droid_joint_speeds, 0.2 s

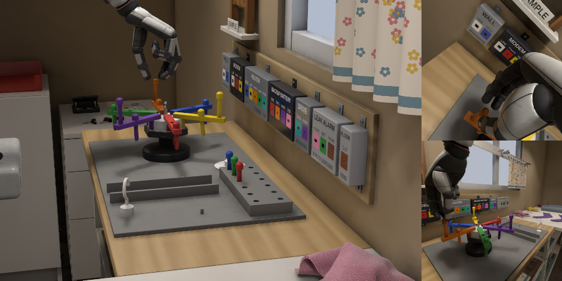R joints -23 -3 114 -31 43 18, 569 186 209, -3 -4 -100, 100 9 -3, 23, tips 22 44 176, 34 89 178, 9 88 178, -14 58 87, -30 56 79. Torso joints 443. Base. Camera 243 -1760 583, 23 93 -28, 97 -24 0

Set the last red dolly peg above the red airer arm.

[0.14, -0.07, -0.07, 0.03, 0.15, -0.14, 0.83, 0.000, 0.000, 0.000, 0.000, 0.000, 0.000, 0.000, 0.000, 0.000, 0.001, -0.001, 0.012, 0.000, 0.001, 0.012, 0.000, 0.000, 0.000, 0.00]
